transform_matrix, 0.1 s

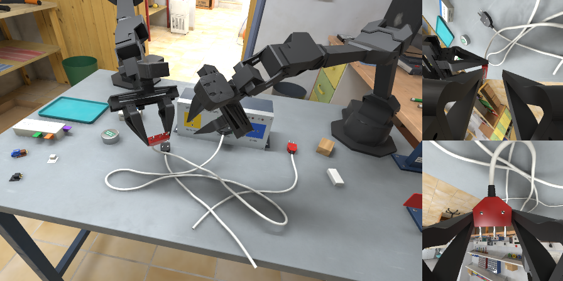R 532 -66 956, 40 54 -74, -84 53 -7, 47. L 506 10 998, 13 -64 -76, 39 74 -56, 28. Camera 879 166 1278, -75 -23 -62, -36 93 8
right matrix: -0.359 -0.843 0.400 0.532 -0.651 0.534 0.540 -0.066 -0.669 -0.066 -0.740 0.956; gripper: 0.047
left matrix: -0.913 0.388 0.128 0.506 0.223 0.735 -0.640 0.010 -0.343 -0.556 -0.757 0.998; gripper: 0.028

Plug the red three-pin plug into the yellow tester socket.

right matrix: -0.146 -0.904 0.403 0.520 -0.735 0.372 0.567 -0.047 -0.662 -0.213 -0.718 0.957; gripper: 0.042
left matrix: -0.913 0.388 0.128 0.506 0.223 0.735 -0.640 0.010 -0.343 -0.555 -0.758 0.998
